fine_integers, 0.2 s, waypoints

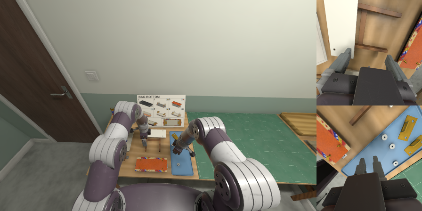R 404 -111 87, 13 14 -98, 86 -51 4, 22. L 495 115 78, -1 -4 -100, -100 0 1, 94. Base. Camera 25 2 887, 72 2 -69, 3 -100 0
40353,-11140,8708,-26629,-15226,-2869,2239,49492,11519,7754,22011,-21939,289,9400,0,0,0

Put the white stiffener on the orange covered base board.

42769,-12364,8640,-27775,-13035,-3440,2239,54395,9277,7590,22019,-22135,229,9400,16,-4,4
